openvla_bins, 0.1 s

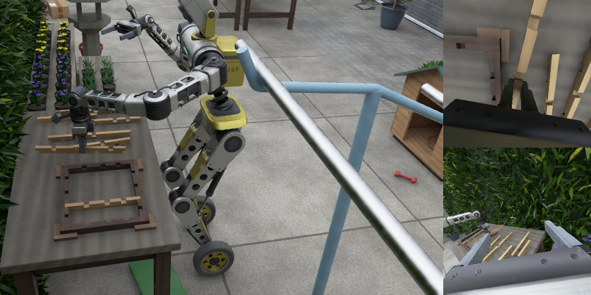R -483 -502 2099, -60 45 -66, -80 -33 51, 110. L -511 1 1746, -8 84 54, -10 -55 83, 15. Base. Camera 1047, 8 -84 -54

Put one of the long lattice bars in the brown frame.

128 128 128 128 128 128 255 133 138 112 124 157 145 0 128 128 128
